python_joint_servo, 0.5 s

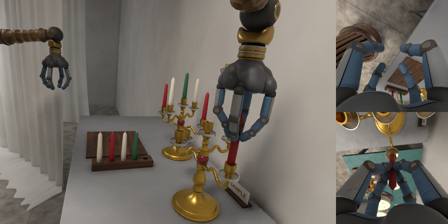R joints 83 97 -109 86 98 -72 76, 574 -715 313, 0 -1 -100, 26 -97 1, 12, tips 0 -15 179, 16 0 178, 0 17 179, -16 0 179. L joints 84 66 -100 132 66 -98 -83, 471 359 259, 0 0 -100, 66 75 0, 59, tips 0 40 179, 39 0 179, 0 -39 179, -39 0 179. Torso joints 465. Camera 93 -936 468, 69 68 -24, 71 -69 11
right.servo_j([1.441, 1.689, -1.903, 1.505, 1.706, -1.252, 1.335])
right.gripper.move(0.012)
right.move_thumb(0.000, -0.015, 0.179)
right.move_index(0.016, 0.000, 0.178)
right.move_middle(0.000, 0.017, 0.179)
right.move_ring(-0.016, 0.000, 0.179)
left.servo_j([1.463, 1.160, -1.743, 2.300, 1.150, -1.714, -1.450])
left.gripper.move(0.059)
left.move_thumb(0.000, 0.040, 0.179)
left.move_index(0.039, 0.000, 0.179)
left.move_middle(0.000, -0.039, 0.179)
left.move_ring(-0.039, 0.000, 0.179)
torso.move(0.465)

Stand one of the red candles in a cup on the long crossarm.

right.servo_j([1.440, 1.670, -1.913, 1.504, 1.680, -1.236, 1.343])
right.gripper.move(0.000)
right.move_thumb(0.000, 0.001, 0.169)
right.move_index(-0.004, -0.001, 0.165)
right.move_middle(0.000, -0.007, 0.165)
right.move_ring(0.006, 0.001, 0.165)
left.servo_j([1.464, 1.159, -1.745, 2.299, 1.148, -1.713, -1.451])
left.move_thumb(0.000, 0.041, 0.179)
